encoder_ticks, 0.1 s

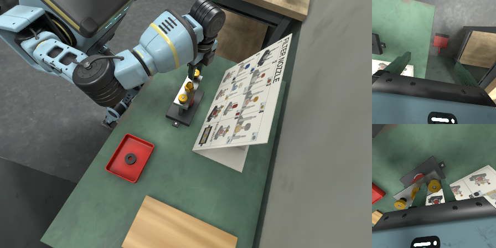R joints 141 17 -84 79 -77 103 -99, 559 -68 138, 0 0 -100, 29 96 0, 35. L joints 159 43 -95 99 -63 104 -122, 487 221 197, 0 0 -100, 0 100 0, 110. Torso joints 262. Base. Camera 674 -513 650, -10 43 -90, 90 43 10
3658,2245,1094,2944,1172,3221,918,35,3857,2540,970,3179,1331,3226,665,110,262,0,0,2048

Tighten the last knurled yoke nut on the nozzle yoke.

3666,2247,1080,2950,1177,3211,612,35,3856,2541,970,3181,1331,3226,666,110,263,0,0,2048
